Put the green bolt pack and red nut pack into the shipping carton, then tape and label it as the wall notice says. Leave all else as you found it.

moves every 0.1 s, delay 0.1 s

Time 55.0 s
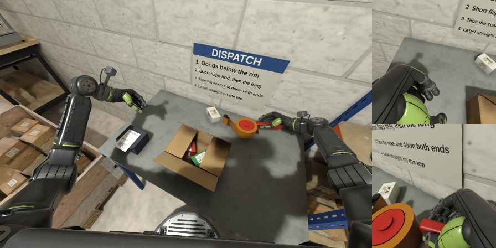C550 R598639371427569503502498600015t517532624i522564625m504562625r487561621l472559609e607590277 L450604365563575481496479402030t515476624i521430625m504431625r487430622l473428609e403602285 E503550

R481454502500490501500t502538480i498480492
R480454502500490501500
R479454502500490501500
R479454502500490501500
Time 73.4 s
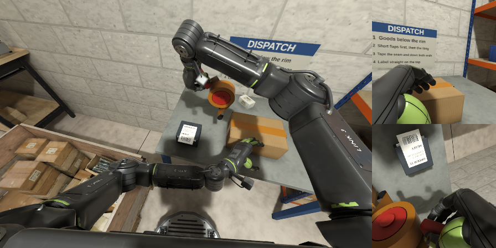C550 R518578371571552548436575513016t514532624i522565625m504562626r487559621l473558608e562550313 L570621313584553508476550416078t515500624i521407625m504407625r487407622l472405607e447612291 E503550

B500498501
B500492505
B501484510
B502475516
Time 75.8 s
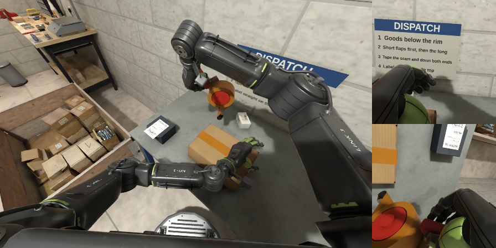C550 R517578371571552548435575513016t515532624i522565625m504562626r487558621l473558608e560550313 L569621313584554508476550417078t515500624i521407625m504407625r487406622l472405607e445612292 E503550

hold
hold
hold
hold
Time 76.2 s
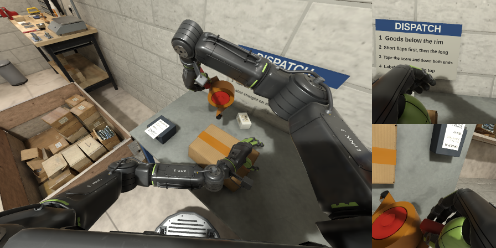C550 R518578370571552548436575513016t515532624i522565625m504562626r487558620l473558608e562550313 L570621313584553508476550417078t515500624i521407625m504407625r487406622l472405607e447612292 E503550

hold
hold
L499499499
hold
hold
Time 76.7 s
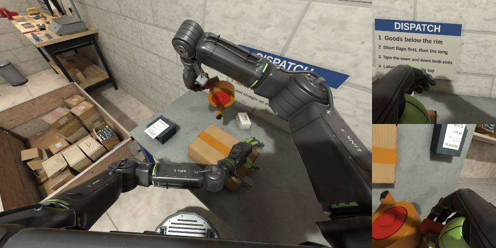C550 R518578371571552548435575513016t515532624i522565625m504562626r487558620l473558608e562550313 L570621313584553508476550417078t515500624i521407625m504407625r487406622l472405607e447612292 E503550

R515495504499504504500 L488497503497496507500t500486500i500511500m500512500r500512500l500511502
R533493510498509509500 L475495508492493515500
R549493516497514514500 L467493514489495521500t500488500i500511500m500512500r500511500l500512501e484464534
R557495517497516518500 L461493518486499523500t500489500i500511500m500512500r500512500l500512500e480453539
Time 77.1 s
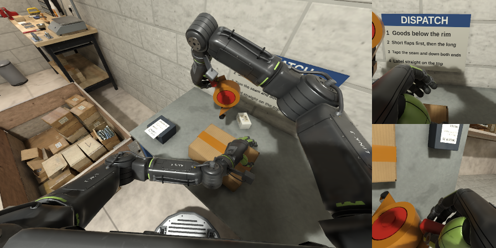C550 R527577374569560540430569517016t515532624i522565625m504562626r487558620l473558608e567550313 L563621316575565508475540412056t515488624i521417626m504418625r487417622l472416609e445608296 E503550

R562499516498519521500 L454491521484505522500t500490500i500512500m500511500r500511500e469445537
R562505513499520523500 L449490522483510519500t500496500i500502500m500501500r500505500l500503500e459442530
R559511508500520524500 L444490522484513514500t501483496i500509498m500504499r500503500l500502500e451443519
R557516503501520525500 L441492521486515508500t500499500i500503500m500501500e447449507
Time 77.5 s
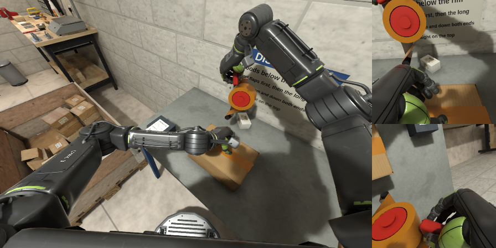C550 R553579380553582520418544537016t515532624i522564625m504562626r487558620l473558608e583554307 L542619324551585486459509409037t515479624i521426626m504426625r487427622l472425609e432586310 E503550

R554520498502519525500 L440495520490516500500t501487497i500511498m500506499e445461495
R552524493502519524500 L441498518494514495500t499505502i500498501m500499501e447473486
R547526489501517523500 L443501515499511492500t499505501i500497500m500500501e452487479
R543526487501515522500t498538481m501489496 L447502513503508490500e458498475
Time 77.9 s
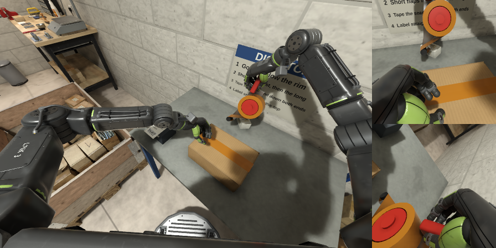C550 R575591378524597511422512562016t515531624i522564625m504561625r487558620l473558608e602565295 L517618331545582465441498420025t515471623i521432625m504430625r487429622l472427609e409570309 E503550

R540527485501514521500 L448506509506506489500i500499500e461508470
R539528483501514520500 L448509507510504489500e463521462
R539529481500514520500 L448510505513503488500e467529456
R537529479499514519500 L450511502516500489500
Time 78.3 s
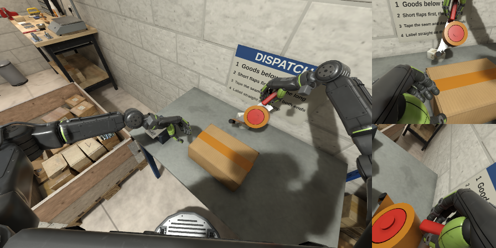C550 R592604372494599510437488577016t514531624i522563625m505561626r487558620l473558608e613575279 L495621336556577470436517425032t515477624i521430625m504430626r487429622l472427609e390573295 E503550

R535528479499513518500 L453511501519498490500
R533528478499512518500 L456512500520496492500
R533529477498513518500 L460512499520494494500
R533531476497513518500 L464512498521493495500e495527454
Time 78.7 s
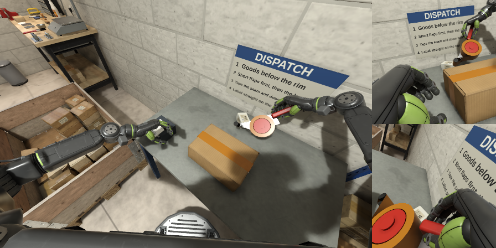C550 R607617364470594513459475588016t514531624i522563625m505561626r487558620l473558608e619582266 L476626339567574494444545431032t515477624i521430625m504430626r487429622l472427609e380585274 E503550

R535532474496514518500t499539480m500490496r502490495 L467513498522491496500
R536534472495515519500 L469513498523490498500
R536537470494517520500 L471513497524488499500
R536540469492518521500 L472513497525487501500e538549445
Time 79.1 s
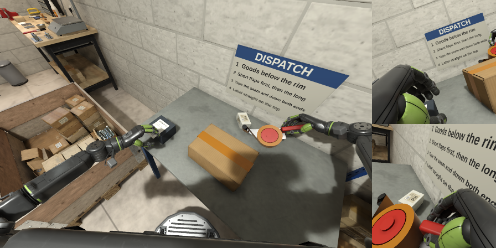C550 R622632353448584517487473595016t514531624i522563625m504561626r488558620l473558608e619588257 L462631340569567527456569443032t515477624i521430625m504430626r487429622l472427609e380598254 E503550

R533539472491519520500i498483494r501491496 L467517497522487501500e548548451
R527535476490519517500 L461522499518488501500e545536466
R519528483491517513500 L463523503514491500500e538526485
R511518490493514510500t501539481i499483493 L469522507511493498500e536523501
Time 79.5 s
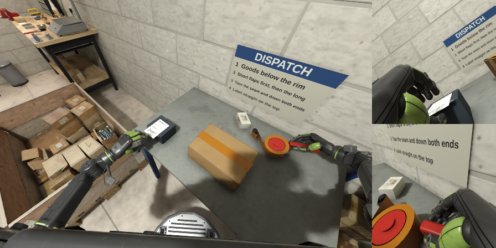C549 R634649343433570524520487597016t513531624i521563625m504561626r488559620l473558608e616594257 L445638342560555558464583458032t515477624i521430625m504430626r487429622l472427609e396615234 E503550

R505513495494510506500 L481515506507496497500e526516506
R502510497495507504500t501535485i500484494m501490496r501492496l499500500 L493506502e512507504
R501505498497504502500t500517495i500493498m500496498r500496498 Le503501501
R500501499t500499500i500501500m500501500r500501500l500501500
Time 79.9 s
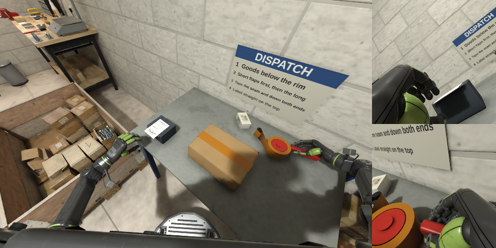C550 R637654341430565528534497594016t513531624i521563625m505562626r488560620l472558609e615595256 L439644344558548566468588464032t515477624i521430625m504430626r487429622l472427609e407622235 E503550

Rt500497500i499502500m500502500r500502500l501503500
Rt500496500i500504500m500504500r500504500l501505500
Rt500488499i500513500m500511499r500513500l500512501
Rt501486499i500515500m500514499r500515501l500517501
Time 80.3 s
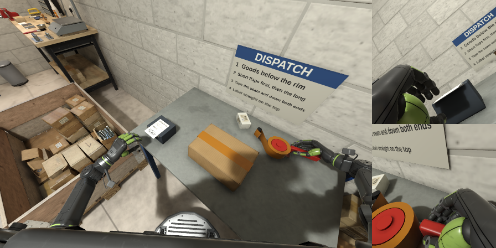C550 R637654341430566528535497594024t514527625i521567625m504565626r488563620l473562609e615596257 L439644344558548565468588464032t515477624i521430625m504430626r487429622l472427609e407622235 E503550

Rt501490500i500508500
Rt501497500m500505500r499505501l500509500
Rm500501500r499502500
hold
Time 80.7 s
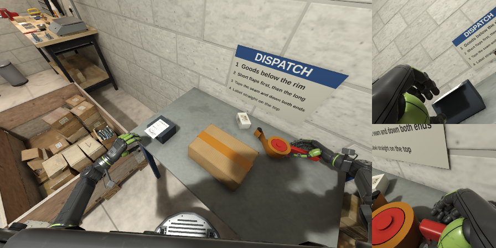C550 R637654341430566528535497594047t515516624i521578625m504578625r487577622l473579610e615596257 L439644344558548565468588464032t515477624i521430625m504430626r487429622l472427609e407622235 E503550

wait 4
L498500500
R499499500 L497500500
hold
hold
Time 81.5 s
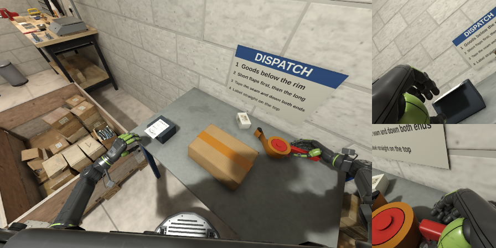C550 R637655341430566528535497594047t515516624i521578625m504578625r487578621l473580610e615596257 L439644344558548565468588463032t515477624i521430625m504430626r487429622l472427609e407622235 E503550

hold
L507497509
L515495518501500501500t500496500i500504500m500504499r500504500l500504500
L518496522t501496500i500501500m500502499
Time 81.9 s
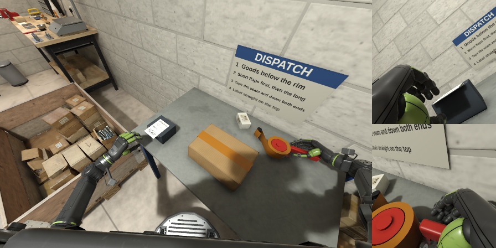C549 R637655341430566528535497594047t515516624i521578625m504578625r487578621l473580610e615596257 L441643347558548566468588464032t515477624i521430625m504430626r487429622l472427609e408622237 E503550

L517499520t500497500i500503500m500503500
L514499516t500498500i500501500m500501500
L510499512i500502500e502501511
Lt500497500e500500506
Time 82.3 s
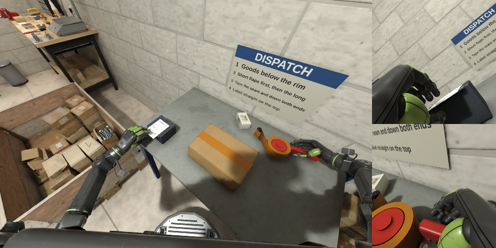C550 R637655341430566528535497594047t515516624i521578625m504578625r487578621l473580610e615596257 L448643355558548566467588464025t515473624i521433625m504433625r487433622l472431609e411624244 E503550

L500499501t500501500i500499500
Lt500501500i500500501
Lt500496500i500504500m500504500r500506500l500505500
Lt500496500i500505500
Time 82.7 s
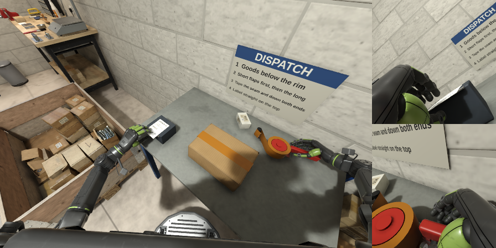C550 R637654341430566528535497594047t515516624i521578625m504578625r487578621l473580610e615596257 L449643356558548566467587464024t515473624i521433626m504433625r487433622l472431609e411624246 E503550

Lt500496500i500507499m500504500r500506500l500505500
Lt500497500i500505500m500505500r500506500l500506500
Lt500497500i500505500r500506500l500505500
Lt500497500i500504500m500505500r500506500l500506500
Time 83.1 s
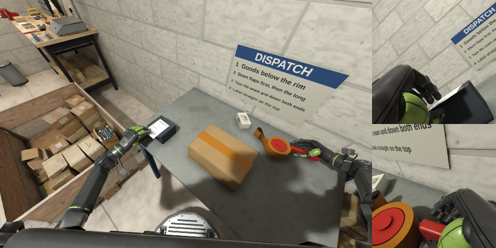C550 R637655341430566528535497594047t515516624i521578625m504578625r487578621l473580610e615596257 L449643356558548566467587464012t515467624i521441625m504439625r487442622l472439609e411624246 E503550

Lt500496500i500505500m500505500r500506500l500506500
Lt500496500i500505500m500505500l500506500
Lt500496500i500505500m500505500
Lt500496500i500503500m500505500
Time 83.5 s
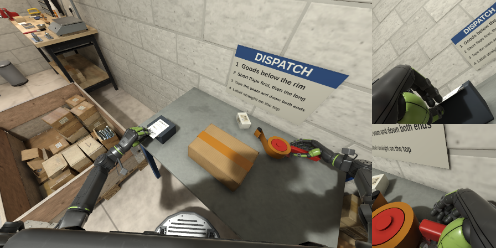C550 R637655341430566528535497594047t515516624i521578625m504578625r487578621l473580610e615596257 L449643356558548566467588464003t515463624i521445626m504445625r487448622l472445610e411624246 E503550

Lt500496500i500500499
Lt500495500m500500499
Lt500497499i500504499m500502499r500505500l500504500
Lt500493497i499506499m500504498
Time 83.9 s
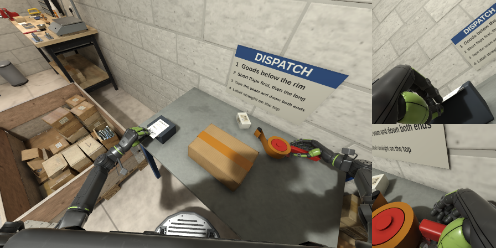C550 R637654341430566528535497594047t515516624i521578625m504578625r487578621l473580610e615596257 L449642356558548566467588464000t515461625i521446625m504447626r487449622l472447609e411624246 E503550

Li499507498r501503499
R499495500t500505500i500495500m500495500r500495500l500497500 L499499499t501491497i499505499r501503499
R498480503500497500500 L495494495i500504499
R497463506499493500500t500505500i500495500m500495500r500495500 L491487491m501502499r500501499
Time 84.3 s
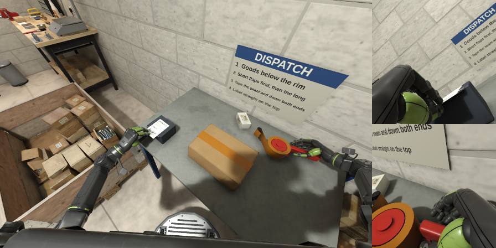C550 R637653341430566528534497594042t515518624i521575625m504575625r487575621l473578610e615595256 L449642356558548566467588464000t515461624i521449626m504449625r488452622l473451609e411624246 E503550

R491452509499490500500t500504500i500496500m500495500r500495500l500497500 L490476489i500504499m500502500l500499500
R484448512499489500500i500496500m500495500r500495500e512479501 L489468488t501494498m500502500r500497499l500496500
R475450515499487498500t500503500i500496500m500495500r500495500l500497500e510479504 L489463488t501493497i499504498
R468453518500485496500t500503500i500496500m500495500r500495500l500497500e506481507 L491462490499501500500t501492497i499506497m501502499
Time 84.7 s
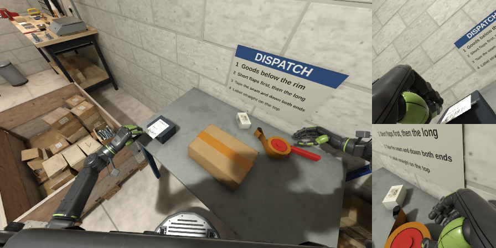C550 R632634346427566516520499598031t515523624i521569625m504569625r487569621l473575610e620588256 L444631351558549566467587464000t515457623i521449626m504451625r488451621l473449609e405621240 E503550

R460460518501485494500t500503500i500496500m500495500r500495500l500496500e503488509 L498461497492506502500t502491497i499507497e454468507
R455467518502485493500t500503500i500495500m500495500r500495500l500496500e500492510 L507460504484511504500m500502499
R454475516502486493500t500504500i500495500m500495500r500495500l500496500 L516461507481511507500t501495498i500505498m500501499r500499500
R456481514502488494500i500495500m500495500r500495500l500495500 L524465507481510508500t501499500i500503499m500501500r500499501e457438546
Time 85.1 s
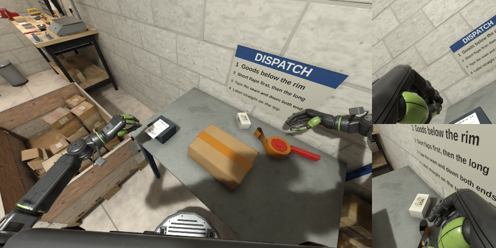C549 R616618353432573501497497600022t515526624i521564625m504563625r487562621l473570610e622582260 L446615350561561551459579455000t514457623i521449626m504450625r488450621l473447609e387607243 E503550

R458486511503490494500t500504500i500495500m500495500r500495500l500495500 L529469506483507508500t501500500r500499501e475449545
R460490509503491495500t500504500i500495500m500495500r500495500l500494500 L533474504486504508500m500501500e490464540
R461491507503492495500t500504500i500495500m500495500r500495500l500494500 L537477503488502508500i500503499e502479539
R459493506503492495500t500504500i500495500m500495500r500495500l500494500 L542480502490500508500e511491539
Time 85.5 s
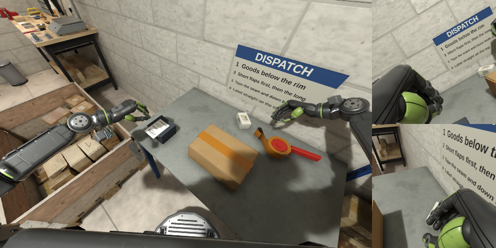C550 R600614357438578494483495598012t515530624i521559625m504557625r487557621l473565610e621582263 L457605351557576530446563444000t515458624i521449626m504451625r488449622l473447609e375585261 E503550

R454495505504492494500t500504500i500495500m500495500r500496500l500494499 L546483501492498508500
R450496504504492494500t500504500i500495500l500494499 L550485499494496508500
R446498500505493493500t500504500l500494500 L556489496497493508500
R444499495506495491500t500504500 L559493492500491507500
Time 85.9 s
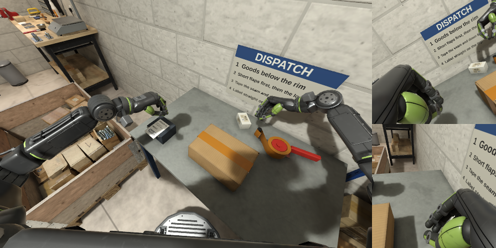C550 R578612360447584491469491595001t515536624i521552626m504551625r487551622l472556609e618583267 L480598351545587521440546435000t515458624i522449626m504451625r488449622l473447609e382584278 E503550

R444502487508497489500t500504500 L560497487505489504500
R448503478509500487500t500505500 L559502483509488502500
R459504466510506485500t500505500 L555508478514488498500
R471504459510510483500t500508497i500494498m500498499 L549513475518490494500
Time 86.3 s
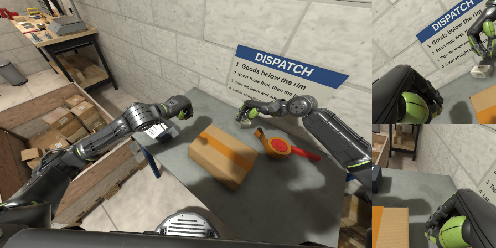C550 R558614355461592498465487593000t515539624i521551626m504551625r487551622l472553609e618585266 L502598347536588531446547430000t515458624i522449626m504451625r488449622l473447609e404598291 E503550

R485503460509514484500t502522490i499486494m500494497 L540518474521493490500
R496503467508516485500t501513495i499491497m500496498 L532521476523496488500
R501505478506515487500t501503499i499496499m500499500 L521523480523501487500
R501506488504513490500t501500500i500497499m500501500 L513524485522506487500
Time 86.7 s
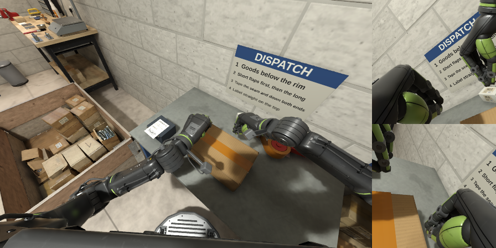C550 R552616339488598518481480596000t514543623i521551626m504549625r487551622l472553609e620586258 L522605337545565561465576445000t515458624i522449626m504451625r488449622l473447609e422620276 E503550

R500504496502508494500m500500499 L507521492517508489500e511519445
R500501499i500498499m500499500 L503518497512508493500e516513456
Rm500499500 L500511499507505497500e513507473
hold
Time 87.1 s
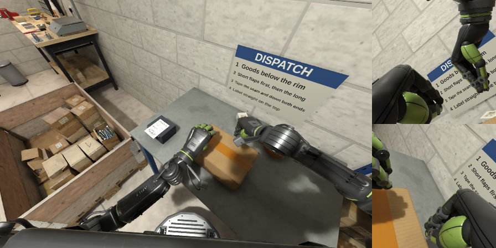C550 R553618337497598521489479597000t514540624i521549625m504549625r487551622l472553609e618590259 L526612335559543568472590466000t515458624i522449626m504451625r488449622l473447609e428629253 E503550

Rt500503499i500501500 L498500499
L498500500500500500500i499503499
Lt501497500
Rt501503498
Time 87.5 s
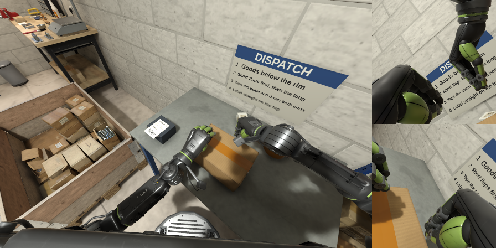C550 R553618337497598521489479597000t514539624i521549625m504549625r487551622l472553609e618590259 L526613335559543568472590468000t515458624i521449626m504451625r488449622l473447609e430629250 E503550

Lt501498499
L498497499
L491490505494502500500t500502500i500499500m500496500r500496500l499496500
L483485511487504502500t500511501i500489501m500487501r500492500l499489501
L476484516482505504500t500518501i501487500m500485501r500481501l500482500
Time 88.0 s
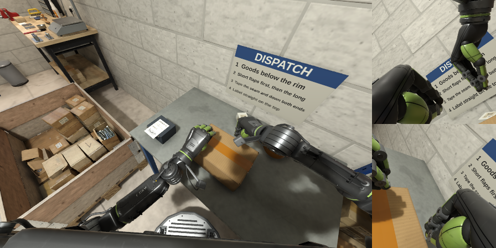C549 R553618337497598521489479597000t514539623i521548625m504549625r487551622l472553609e618590259 L525611336560545566472589465000t515459624i521448626m504450625r488448622l472446609e425627256 E503550

L472483516478506505500i500483500m500484500r500485500
L471482515476507505500i500489499l501491499
L470483513474507505500r500496499
L469486512475507505500r500498500
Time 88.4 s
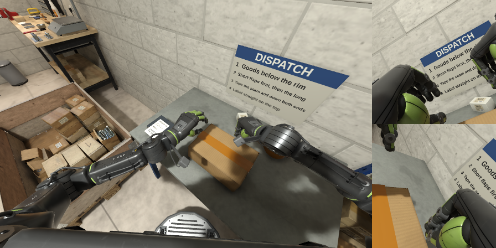C550 R553618337497598521489479597000t514539623i521548625m504549625r487551622l472553609e619589258 L514605341561566543462573443029t514476625i521431626m504431625r488431622l473428609e403605283 E503550

L468490510478507504500
L468494508480506504500
L469497506483505503500e479440506
L472500503488503502500e484453500
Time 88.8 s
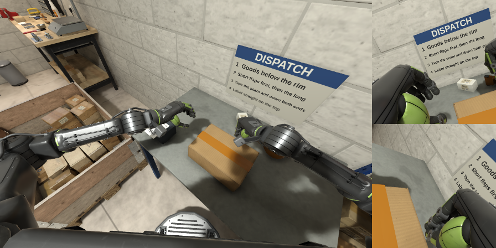C550 R553618337497598521489479597000t514539623i521548625m504549625r487551622l472553609e619589258 L501603344558580512450547427032t515477625i521429625m504430625r488429622l473427609e389576293 E503550

L474504501491502501500
L476506499493502501500
Rt500503499i501502500 L476507500494502501500e492475495
L469513499496501501500e488494486
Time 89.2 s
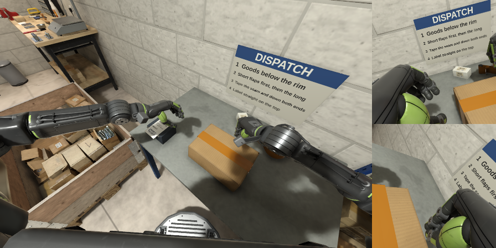C550 R553618337497598521489479597000t514539623i521548625m504549625r487551622l472553609e619589258 L490605345556583499446536423032t515477625i521429625m504430625r488429622l473427609e383559291 E503550

L457521497499501501500e482519472
L454526495503500500500
L458526494506499499500
L464525495509499499500
